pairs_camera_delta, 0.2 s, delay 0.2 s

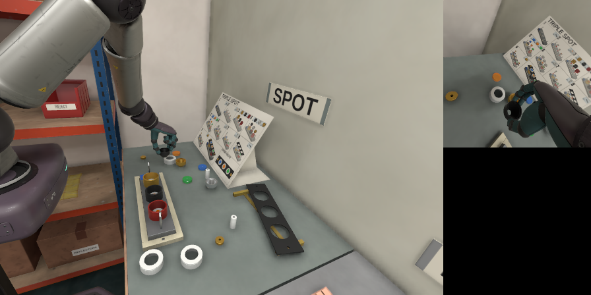R -230 7 820, -6 89 45, 66 -30 69, 37, tips 15 21 124, 24 73 125, 6 72 125, -10 41 57, -22 41 52. Base. Camera 472, 7 -90 -43

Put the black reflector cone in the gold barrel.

position x=+6 y=+33 z=-98 rotation rx=-0.2 ry=-0.9 rz=-0.6 grip=-15 thumb thumb_x=+1 thumb_y=+14 thumb_z=-2 index index_x=-1 index_y=-7 index_z=-1 middle middle_x=+0 middle_y=-6 middle_z=-2 ring ring_x=+0 ring_y=+1 ring_z=-1 little little_x=+0 little_y=+1 little_z=-1 | base forward=+0 left=+0 turn_left=+0.0
